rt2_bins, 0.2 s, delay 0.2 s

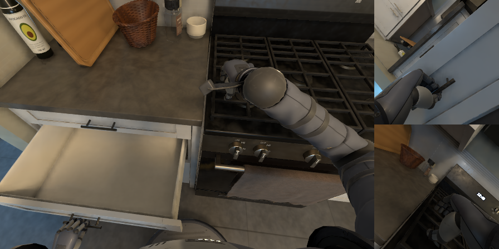R 522 -142 1027, 34 -1 -94, 94 0 34, 52, tips 15 13 124, 21 80 125, 4 80 125, -13 81 122, -27 82 109. L 218 380 622, 63 -10 -77, -76 13 -64, 0, tips 15 -43 123, 21 -52 125, 4 -48 124, -12 -55 121, -28 -59 109. Base. Camera 124 -3 1396, 58 -3 -81, -5 -100 0

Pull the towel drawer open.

0 128 128 128 128 128 128 116 128 128 128 128 128 128 128 128 128 128 128 128 128 128 128 111 130 128 128 128 128 254 128 128 128 128 128 128 128 128 128 128 128 128 128 128 128 128 128 128
